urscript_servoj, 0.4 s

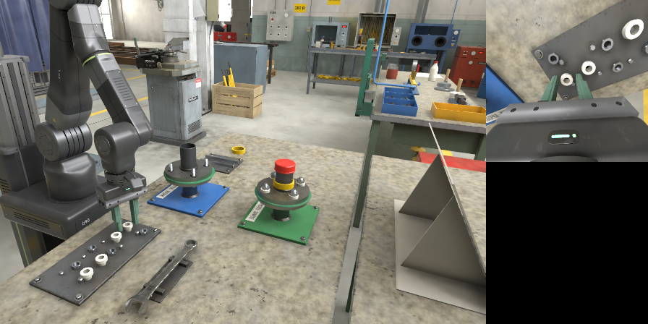R joints 8 28 118 0 34 12, 369 -108 34, 0 0 -100, -34 -94 0, 35. Torso joints 462. Base. Camera 910 -653 523, -35 85 -40, 92 39 3
servoj([0.1359, 0.4953, 2.0537, 0.0000, 0.5908, 0.2144])
rq_move(174)
set_torso([0.462])
set_base([0.000, 0.000, 0.0000])

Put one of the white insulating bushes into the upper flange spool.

servoj([0.1337, 0.4972, 2.0528, 0.0004, 0.5907, 0.2162])
rq_move(255)
